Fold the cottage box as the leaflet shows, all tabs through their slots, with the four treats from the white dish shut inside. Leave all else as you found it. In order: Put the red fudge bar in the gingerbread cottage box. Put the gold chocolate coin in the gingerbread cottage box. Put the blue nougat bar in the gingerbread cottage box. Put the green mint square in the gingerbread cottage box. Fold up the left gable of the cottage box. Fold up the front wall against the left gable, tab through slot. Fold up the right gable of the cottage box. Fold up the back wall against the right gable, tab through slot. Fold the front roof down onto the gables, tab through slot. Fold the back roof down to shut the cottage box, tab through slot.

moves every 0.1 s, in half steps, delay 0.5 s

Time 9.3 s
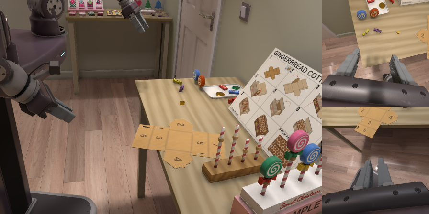C529 R445607420553573543551513415016e410497403 L490591592558581490482500402069e427492566

B540541467
B536537470
B532533474
B527528478
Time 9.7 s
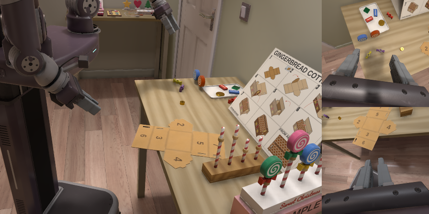C529 R461607431558573536540513409016e423497419 L526592597556581483471500404069e460492578

B521522482
B515515487
B509509493
hold
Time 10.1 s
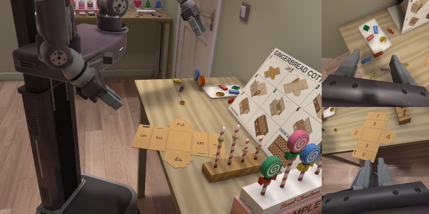C529 R475607439561573530531513406016e436497431 L557592597554581477461500408069e489492585

hold
hold
hold
hold
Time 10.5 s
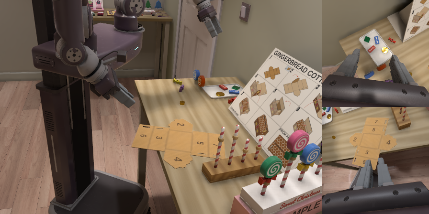C529 R483607443562573527525513404016e443497436 L573592596552581474456500410069e504492587

hold
hold
hold
hold
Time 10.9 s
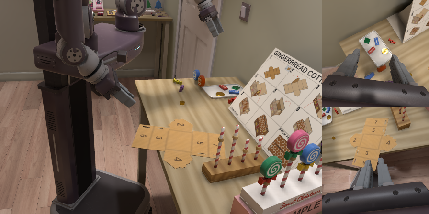C529 R482607443563573527525513404016e444497437 L574591596553581474455500410069e506492588

R497504500 L497504500
R500514500e500516500 L500514500e500516500
R500528500e500528503 L500526500e499530499
R500538500e500540500 L499538499e500540500
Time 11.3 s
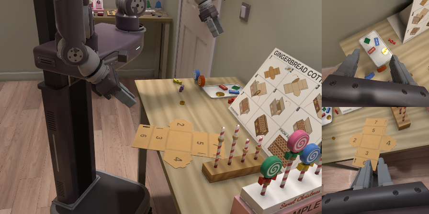C529 R483607443563573527525513404016e444497437 L574592596553581474455500410069e506492588

R499548499e501548493 L497548500e504544504
R499548499e501548493 L499548501e504546504
R499542501e500542500 L500542500e500544500
R499542501e499542501 L499542499e500544500
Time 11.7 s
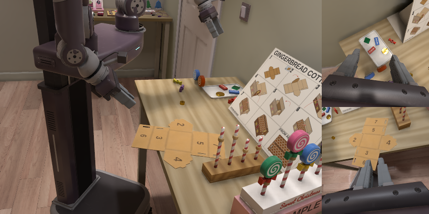C529 R483609443563573527525513404016e444498436 L574593596553581474455500410069e506493588

R499544501e500546500 L497544500e500544500
R499542499e500542500 L499542501e500544500
R499540499e500542500 L500540500e500542500
R499540501e500542500 L499540499e500542500
